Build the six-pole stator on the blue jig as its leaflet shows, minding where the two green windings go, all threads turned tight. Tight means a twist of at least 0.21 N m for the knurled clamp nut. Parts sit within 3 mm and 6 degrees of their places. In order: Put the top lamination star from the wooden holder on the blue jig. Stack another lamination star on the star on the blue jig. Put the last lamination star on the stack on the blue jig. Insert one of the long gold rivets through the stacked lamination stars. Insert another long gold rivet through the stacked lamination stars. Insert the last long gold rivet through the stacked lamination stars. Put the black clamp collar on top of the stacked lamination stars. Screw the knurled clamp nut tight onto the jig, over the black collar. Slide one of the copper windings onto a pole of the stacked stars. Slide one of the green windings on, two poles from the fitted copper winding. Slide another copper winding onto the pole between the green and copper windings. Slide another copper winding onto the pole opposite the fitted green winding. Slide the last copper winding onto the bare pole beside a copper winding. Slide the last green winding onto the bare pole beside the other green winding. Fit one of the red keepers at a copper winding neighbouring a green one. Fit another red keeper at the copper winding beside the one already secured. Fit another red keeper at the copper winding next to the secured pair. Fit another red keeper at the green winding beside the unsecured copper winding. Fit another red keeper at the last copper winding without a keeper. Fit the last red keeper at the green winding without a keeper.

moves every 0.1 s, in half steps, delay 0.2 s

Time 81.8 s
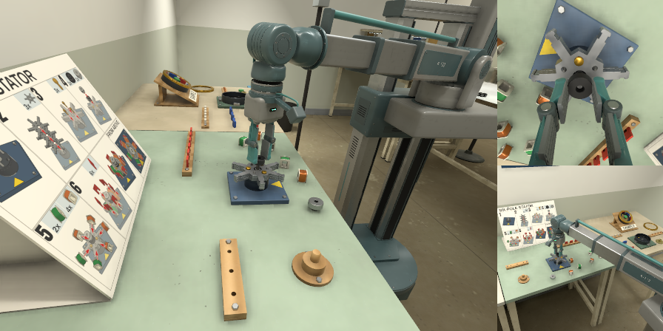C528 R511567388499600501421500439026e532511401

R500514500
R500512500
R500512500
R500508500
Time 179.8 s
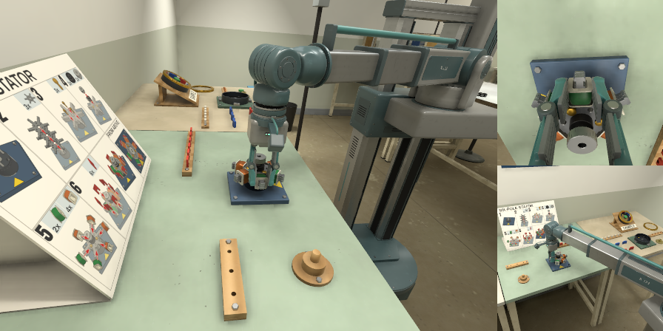C528 R512575377499600499401499487029e533518391

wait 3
R501486498
R500470500
R500450500
R498438499500498500500
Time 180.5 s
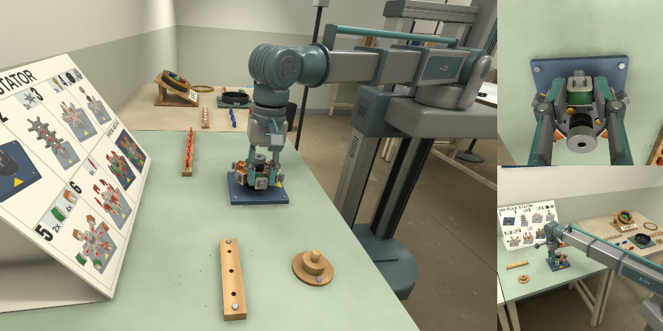C528 R512574377499600499401499487031e533518391

R486434496500490500500
R468436492500480500500
R440452502501458498500
R415470514501436498500
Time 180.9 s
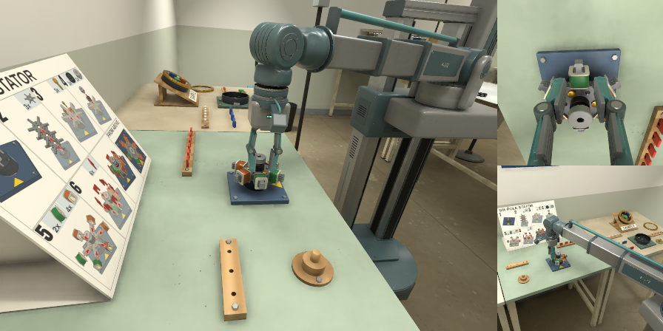C528 R512564377499600499401499485031e533509391

R402494537502418501500
R401514559502408501500
R405528574500402500500
R407534581500398500500
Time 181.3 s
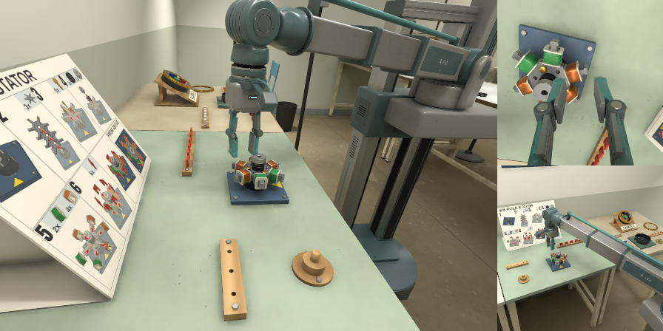C528 R499558379500600500411500454031e520504392

R407538581500398500500
R406540576501400503500
R412540570501404503500
R419538562502412501500
